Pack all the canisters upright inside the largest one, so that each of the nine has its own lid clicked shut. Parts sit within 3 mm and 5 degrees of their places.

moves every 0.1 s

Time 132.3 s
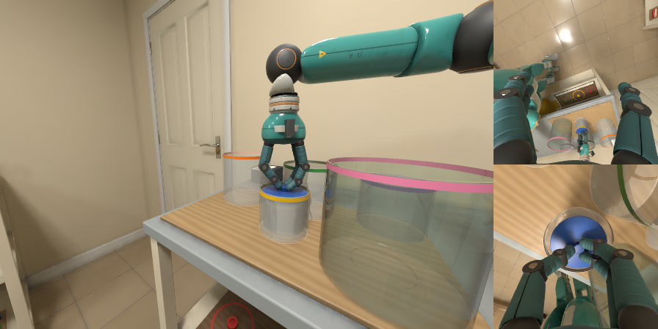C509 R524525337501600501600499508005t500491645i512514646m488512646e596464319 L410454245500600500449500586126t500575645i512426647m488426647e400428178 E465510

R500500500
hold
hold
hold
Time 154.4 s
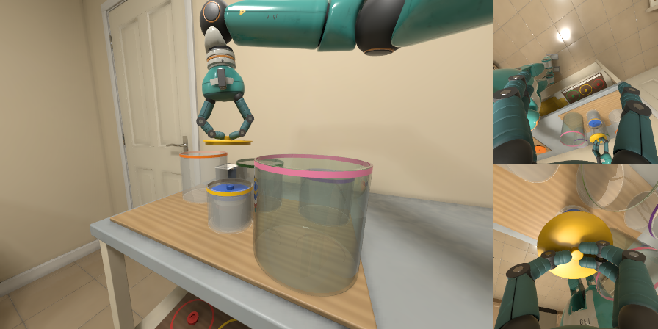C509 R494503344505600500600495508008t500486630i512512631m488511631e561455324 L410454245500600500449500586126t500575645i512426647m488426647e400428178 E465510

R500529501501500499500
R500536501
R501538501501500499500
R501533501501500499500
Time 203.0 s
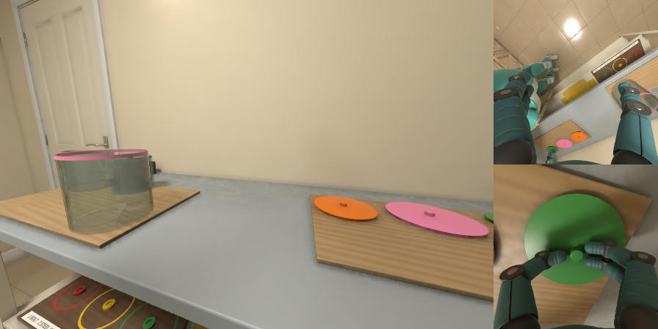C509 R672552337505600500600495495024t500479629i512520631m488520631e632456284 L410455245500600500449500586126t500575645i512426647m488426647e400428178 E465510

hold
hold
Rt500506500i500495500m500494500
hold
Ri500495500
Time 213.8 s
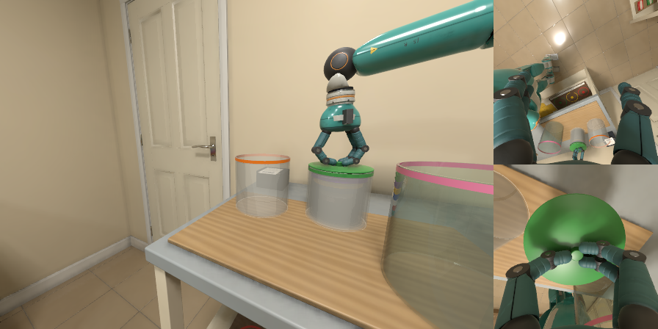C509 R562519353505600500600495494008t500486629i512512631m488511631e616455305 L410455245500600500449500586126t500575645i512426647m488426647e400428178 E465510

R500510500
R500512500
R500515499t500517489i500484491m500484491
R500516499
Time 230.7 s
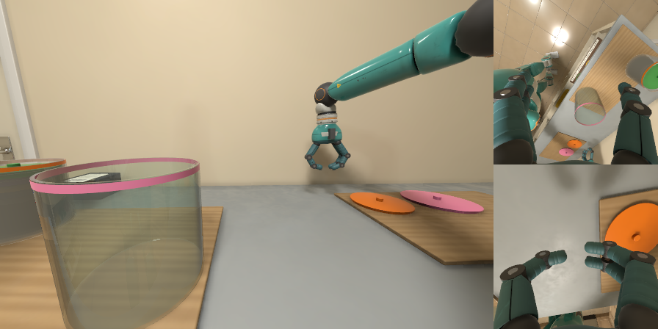C509 R570527383506600500600494494024t500479630i512520631m488520631e598459317 L410455245500600500449500586126t500575645i512426647m488426647e400428178 E465510

B480472457
B484477465
B488483473
B493489484
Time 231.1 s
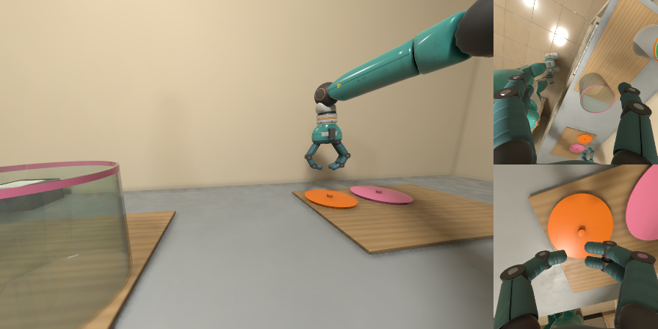C509 R570527383505600500600495494024t500479630i512520631m488520631e598459317 L410455245499600500449500586126t500575645i512426647m488426647e399428178 E465510

hold
hold
hold
hold
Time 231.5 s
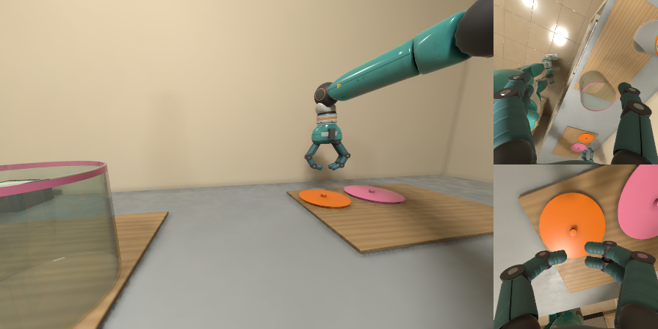C509 R570527383506600500600494494024t500479630i512520631m488520631e598459317 L410455245500600500449500586126t500575645i512426647m488426647e400428178 E465510

hold
hold
hold
hold
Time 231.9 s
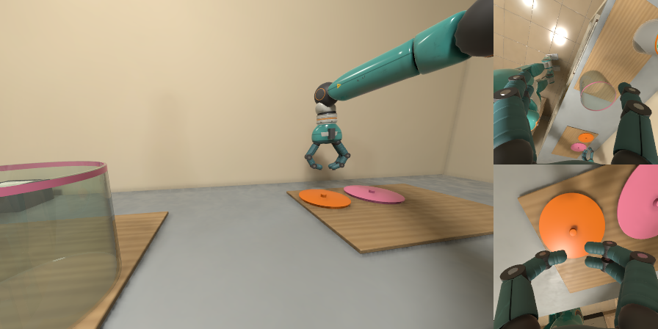C509 R570527383506600500600494494024t500479630i512520631m488520631e598459317 L410455245500600500449500586126t500575645i512426647m488426647e400428178 E465510

R500506500
R500514501
R500525501
R499532501
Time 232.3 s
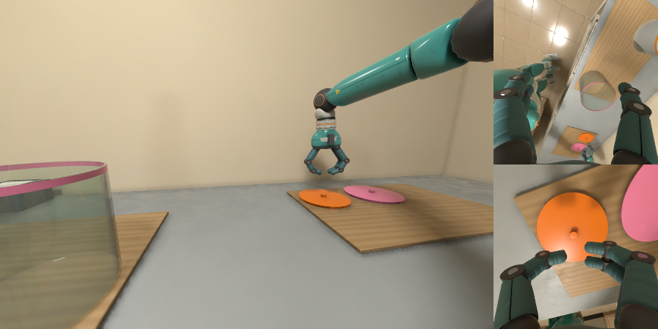C509 R570531384506600500600494494024t500479630i512520631m488520631e597461318 L410455245500600500449500586126t500575645i512426647m488426647e400428178 E465510

R499533501
R499530501
R500521500
R501513500
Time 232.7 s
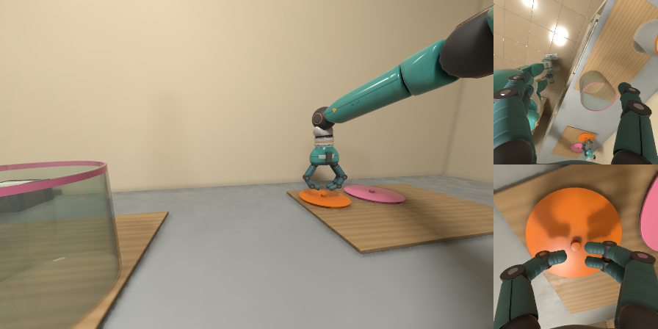C509 R569545384506600499600494494024t500479630i512520631m488520631e596466319 L410455245500600500449500586126t500575645i512426647m488426647e400428178 E465510

R500507500
hold
hold
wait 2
R500501500
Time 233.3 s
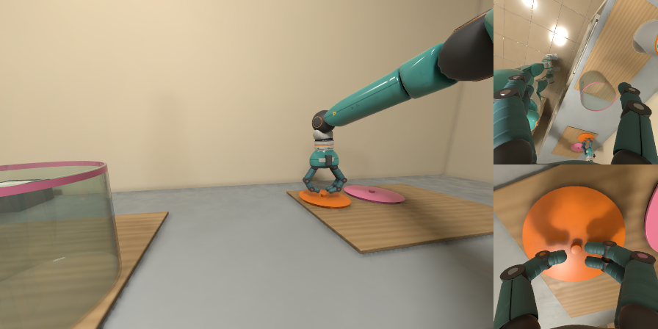C509 R569547384506600500600494494024t500479630i512520631m488520631e596467320 L410455245500600500449500586126t500575645i512426647m488426647e400428178 E465510

R500503500
R500504500500500501500
R500505501
R500506500
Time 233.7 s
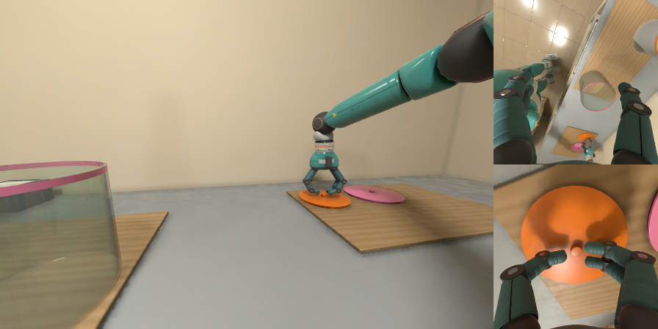C509 R569548384505600500600495494024t500479630i512520631m488520631e596468320 L410455245500600500449500586126t500575645i512426647m488426647e400428178 E465510

R500506500
R500505500
R500504500
hold
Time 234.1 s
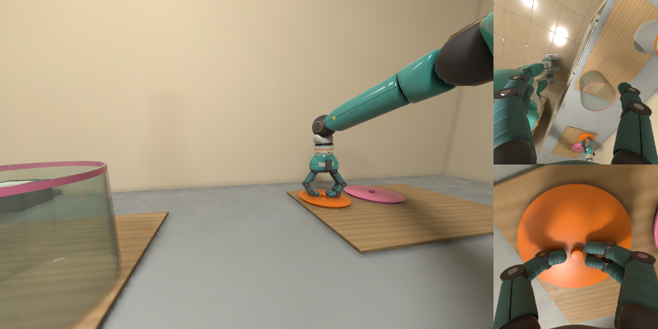C509 R569551384505600500600495494023t500479629i512520631m488520631e595469320 L410455245500600500449500586126t500575645i512426647m488426647e400428178 E465510

hold
Rt500499500
R500501500
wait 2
Rt500504501i500495500m500495500
hold
Rt500504501i500495500m500495500
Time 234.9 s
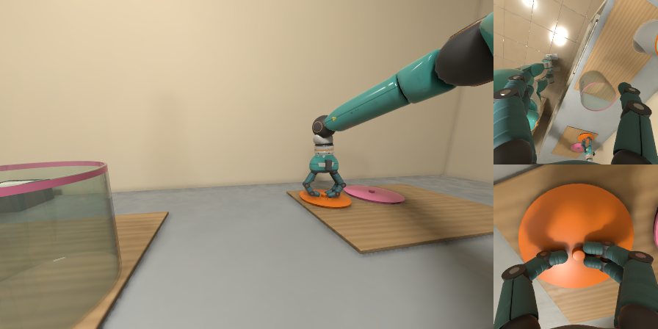C509 R569551384505600500600495494018t500482629i512517631m488517631e595469320 L410455245500600500449500586126t500575645i512426647m488426647e400428178 E465510

Rt500503501i500495500m500495500
Rt500503500i500500499m500499499
Rt500503500
Rt500503500m500501500
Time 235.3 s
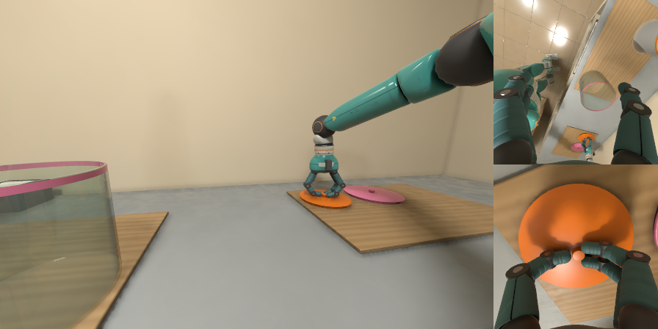C509 R569551384505600500600495494013t500486629i512516631m488515630e595469320 L410455245500600500449500586126t500575645i512426647m488426647e400428178 E465510

Rt500503500
Rt500503500
Rt500504500
hold
Rt500501499i500497499m500496498
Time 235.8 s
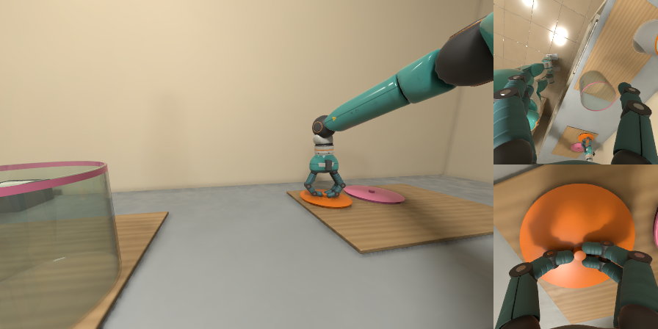C509 R569551384505600500600495494010t500489629i512517631m488516631e595469320 L410455245500600500449500586126t500575645i512426647m488426647e400428178 E465510

Rt500507494i500491496m500490495
Rt500513489i500486492m500485491
R500499500t500515489i500485492m500485492
R500497500t500516489
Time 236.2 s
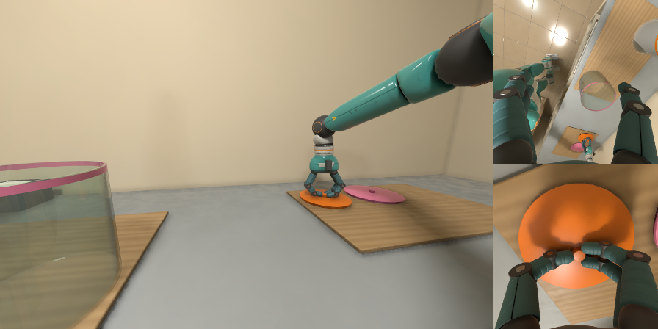C509 R569551384505600500600495494009t500489629i512515630m488515630e595469320 L410455245500600500449500586126t500575645i512426647m488426647e400428178 E465510

R499489500
R497480499t500516488m500485491
R488470495
R476461490500500499500
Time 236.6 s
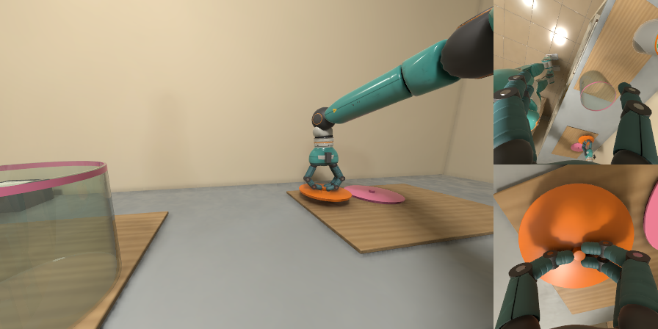C509 R568545384505600500600495494009t500489629i512515630m488514631e596465319 L410455245500600500449500586126t500575645i512426647m488426647e400428178 E465510

R465454486
R459452483e492478499
R457454482e488479500
R456455481
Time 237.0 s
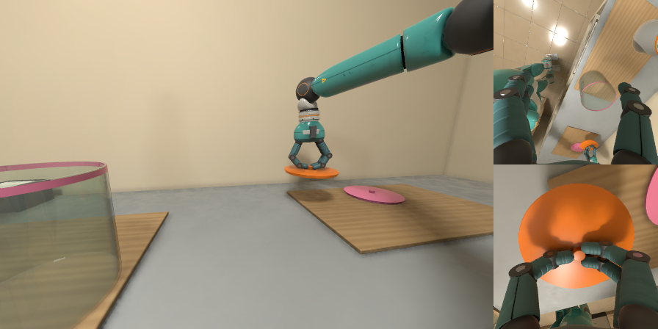C509 R551524376505600500600495494009t500489629i512515630m488514631e594456318 L410455245500600500449500586126t500575645i512426647m488426647e400428178 E465510

R459459482
R464466485
R473475489
R481483492
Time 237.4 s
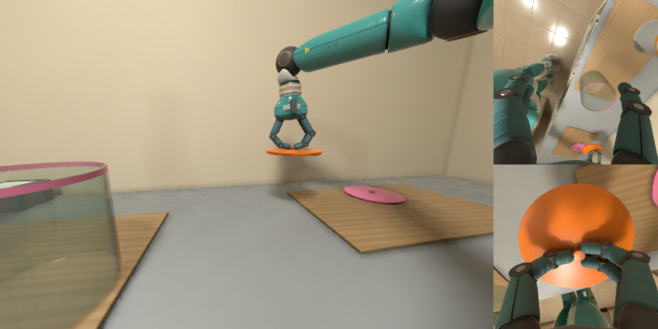C509 R535509369505600500600495494009t500489629i512515630m488514631e587451319 L410455245500600500449500586126t500575645i512426647m488426647e400428178 E465510

R490490496
R496496498
hold
hold
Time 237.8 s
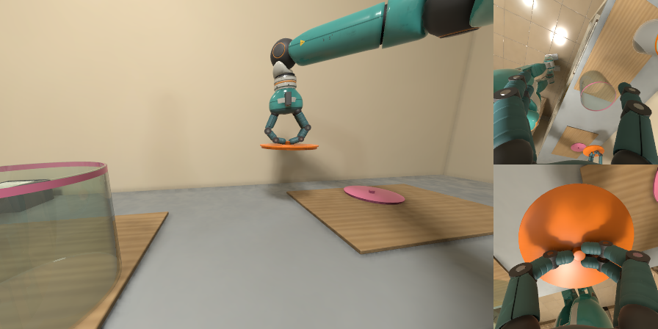C509 R533506368505600500600495494009t500489629i512515630m488514631e586451320 L410455245500600500449500586126t500575645i512426647m488426647e400428178 E465510

hold
B501502503
B505507513
B510514527
R497500500500500499500 B515522541
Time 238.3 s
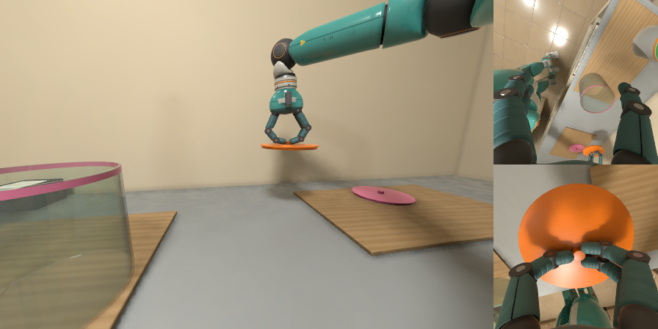C509 R533506368505600500600495494009t500489629i512515630m488514631e585451319 L410455245499600500449499586126t500575645i512426647m488426647e399428178 E465510

B518528551
B521532558
B522534562
B522535563
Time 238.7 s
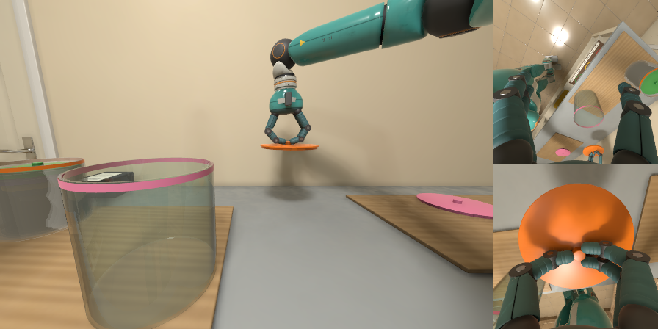C509 R533506368506600499600494494009t500489629i512515630m488514631e585451319 L410455245500600500449500586126t500575645i512426647m488426647e400428178 E465510

B521533559
B519528552
B515523543
B510516530
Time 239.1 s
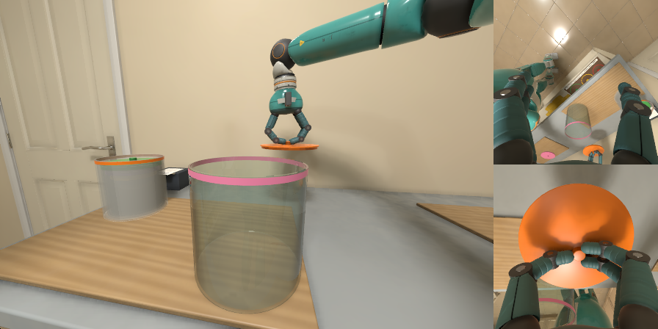C509 R533506368506600499600494494009t500489629i512515630m488514631e586450319 L409455245500600500449500586126t500575645i512426647m488426647e401428178 E465510

B505508516
B504503508
B508505515
B516511530
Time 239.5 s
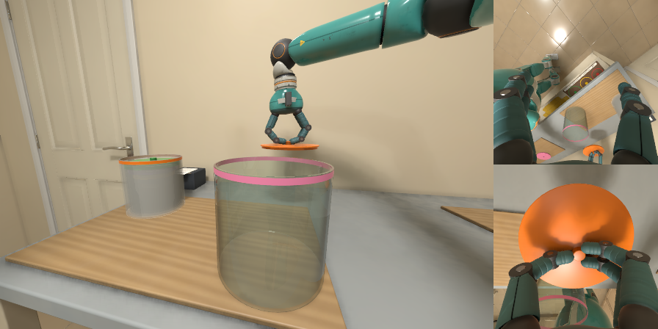C509 R533506368506600500600494494009t500489629i512515630m488514631e584451321 L410455245500600500449499586126t500575645i512426647m488426647e399428177 E465510

B525517547
B532522559
B536525567
B536526569
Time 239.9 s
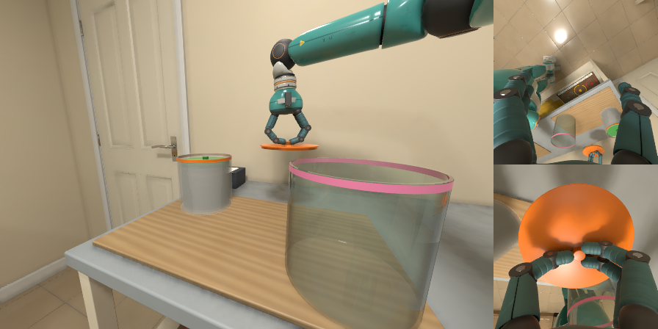C509 R533506368506600499600494494009t500489629i512515630m488514631e586451319 L410455245500600500449500586126t500575645i512426647m488426647e400428178 E465510

B535525568
R500499499 B532523561
B527519550
B520514537
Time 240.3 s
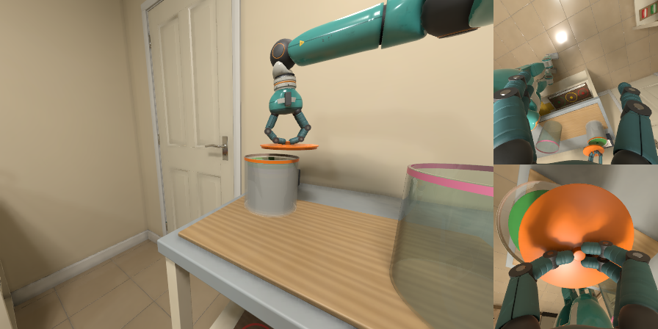C509 R533506368506600499600494494009t500489629i512515630m488514631e586451319 L410455245500600500449500586126t500575645i512426647m488426647e401428178 E465510

Rt500516489i500485491 B511507522
hold
hold
hold
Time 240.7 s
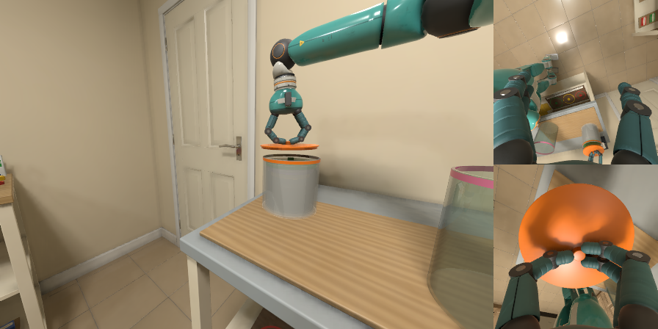C509 R533506368506600499600494494009t500489629i512515630m488514631e585451320 L410455245500600500449500586126t500575645i512426647m488426647e400428178 E465510

hold
hold
hold
hold
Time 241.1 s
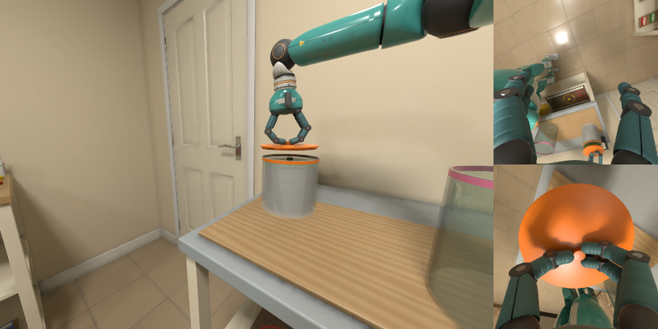C509 R533506368506600499600494494009t500489629i512515630m488514631e586451320 L410455245500600500449500586126t500575645i512426647m488426647e400428178 E465510

hold
hold
hold
R502503502
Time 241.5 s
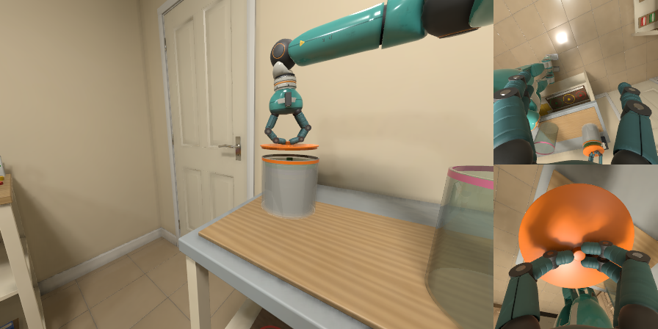C509 R533506368506600499600494494009t500489629i512515630m488514631e586451320 L410455245500600500449500586126t500575645i512426647m488426647e400428178 E465510

R505506504
R504509503
R501511501499500500500
R500508500
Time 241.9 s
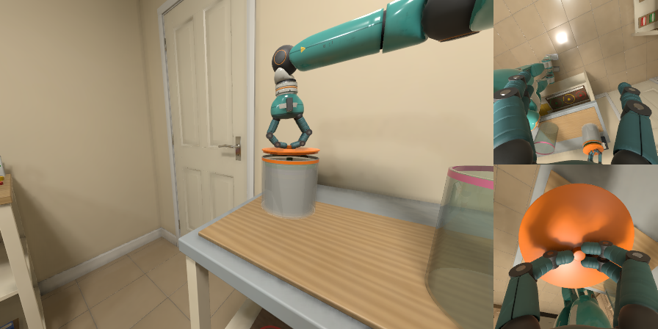C509 R534510369506600499600494494009t500489629i512515630m488514631e586452320 L410455245500600500449500586126t500575645i512426647m488426647e400428178 E465510

hold
hold
hold
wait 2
R500502500
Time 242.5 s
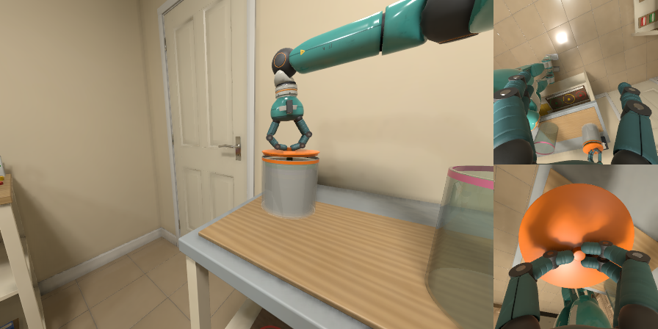C509 R534511369506600499600494494009t500489629i512515630m488514631e586452320 L410455245500600500449500586126t500575645i512426647m488426647e400428178 E465510

R500503500501500500500
R500504500
R500505500
R500506500
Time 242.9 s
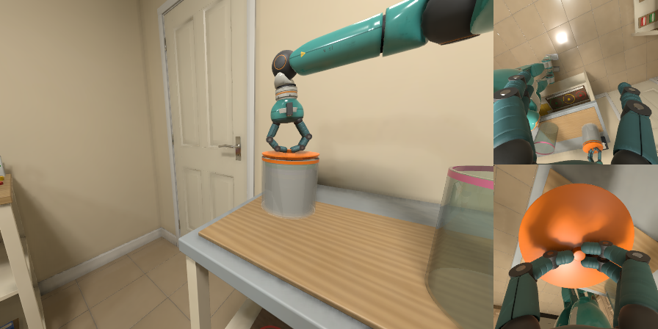C509 R534512369506600499600494494009t500489629i512515630m488514631e586453320 L410455245500600500449500586126t500575645i512426647m488426647e400428178 E465510

R500505500
R500505500
R500506499
R500507499
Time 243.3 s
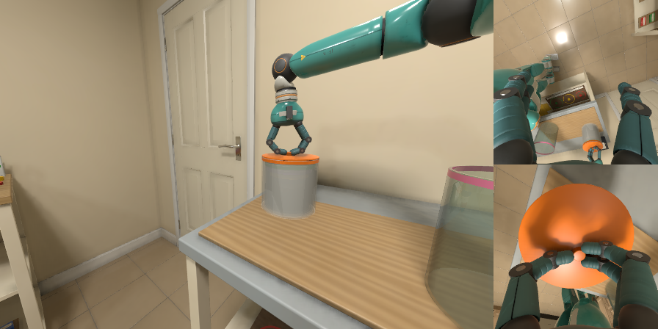C509 R534514370506600500600494494009t500489629i512515630m488515631e586454320 L410455245500600500449500586126t500575645i512426647m488426647e400428178 E465510

R500509499
R500512500499500500500
R500514500
R500516499
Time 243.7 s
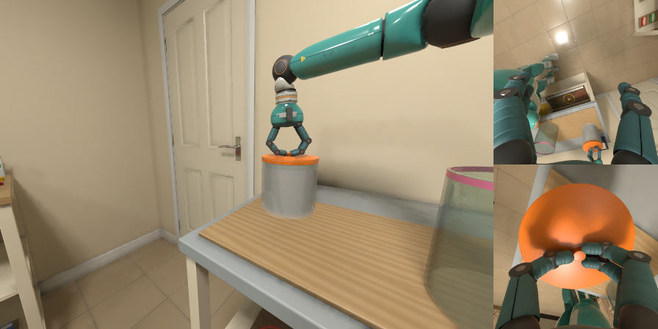C509 R534515370505600500600495494009t500489628i512516630m488515630e586454321 L410456245500600500449500586126t500575645i512426647m488426647e400428178 E465510

R500516499
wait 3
R501514499
R501510499
R501505499
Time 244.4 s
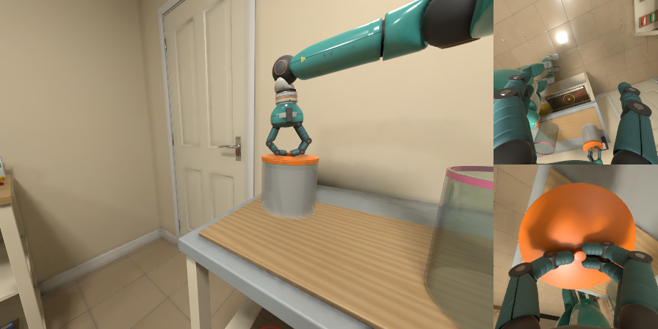C509 R534515370505600500600495494009t500490627i512516629m488516629e586454321 L410456245500600500449500586126t500575645i512426647m488426647e400428179 E465510

R500502499
R500499499
R500499499
R500499499
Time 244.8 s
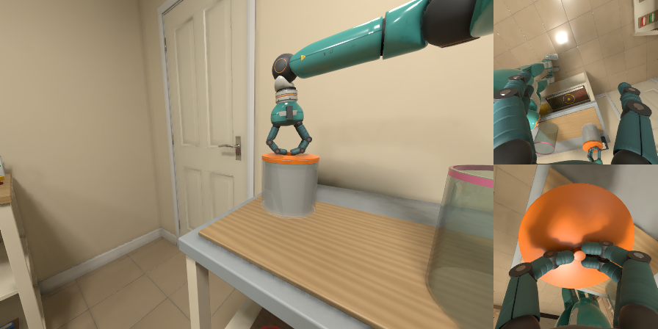C509 R534514369505600499600495494009t500489629i512516630m488515631e587454320 L410455245500600500449500586126t500575645i512426647m488426647e400428178 E465510

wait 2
Rt500512491i500488494m500488493
Rt500504497i500496498m500496498
Rt500499500i500501500m500501500
Rt500498500i500502500m500502500
Rt500496500i500504500m500504500
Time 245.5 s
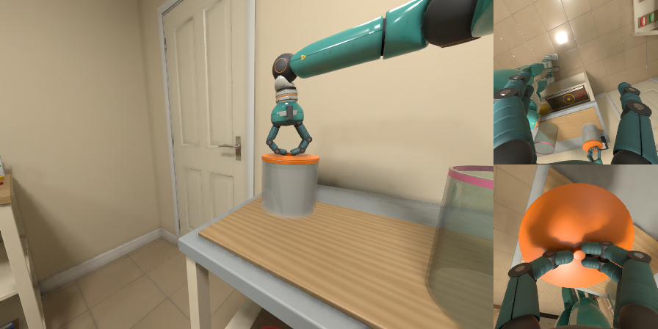C509 R534514369505600499600495494011t500488629i512516631m488515631e587454320 L410455245499600500449500586126t500575645i512426647m488426647e400428178 E465510

Rt500495500i500505500m500505500
Rt500492500i500506500
Ri500502500
hold
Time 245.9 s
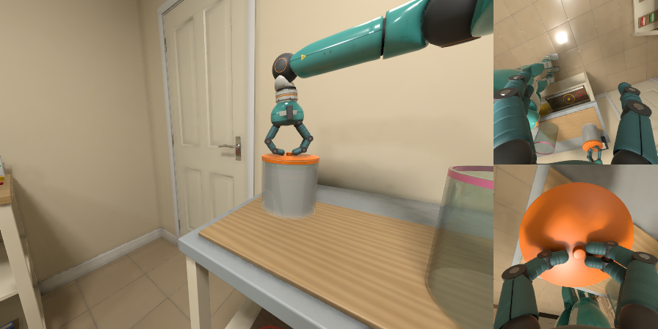C509 R534514369505600499600495494022t500482629i512521631m488520631e587454320 L410455245500600500449500586126t500575645i512426647m488426647e400428178 E465510

Ri500498500
hold
R500498500i500499500
R500496500
R500495500
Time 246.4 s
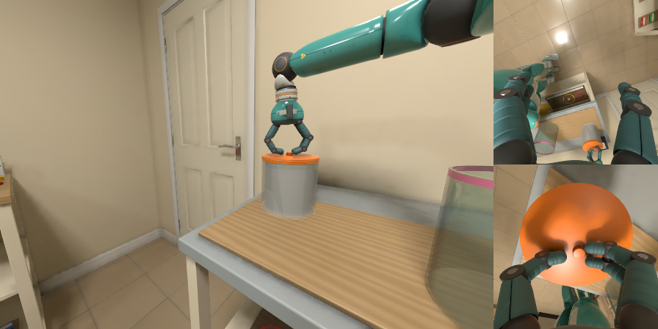C509 R534513369505600499600494494024t500479629i512520631m488520631e587453320 L410455245500600500449500586126t500575645i512426647m488426647e400428178 E465510

R500496501
hold
hold
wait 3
R501500500
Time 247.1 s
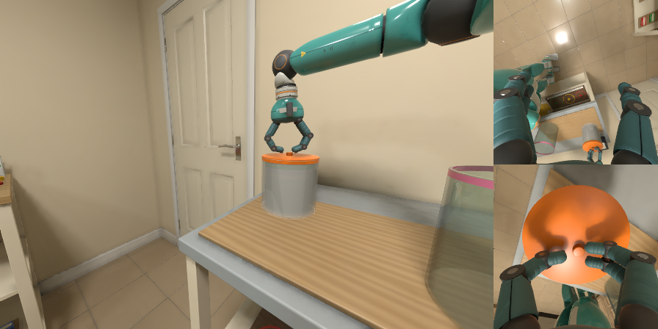C509 R534512369505600499600495494024t500479629i512520631m488520631e586453320 L410455245500600500449500586126t500575645i512426647m488426647e400428178 E465510

R502500500
R503502500501500500500
R502504500
R501506500
